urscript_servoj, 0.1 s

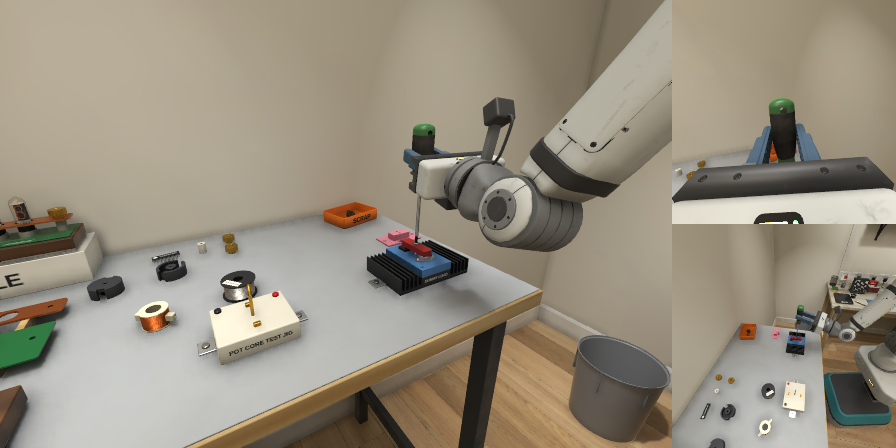R joints -2 10 139 29 -70 -15, 589 -80 1028, 90 -42 13, -42 -91 0, 33. Torso joints 341. Base. Camera 270 344 1107, 74 -57 -35, -62 -78 -3
servoj([-0.0402, 0.1759, 2.4276, 0.5051, -1.2203, -0.2533])
rq_move(179)
set_torso([0.341])
set_base([0.000, 0.000, 0.0000])

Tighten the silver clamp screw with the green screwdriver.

servoj([-0.1298, 0.2147, 2.3683, 0.7674, -1.2743, -0.3723])
rq_move(254)
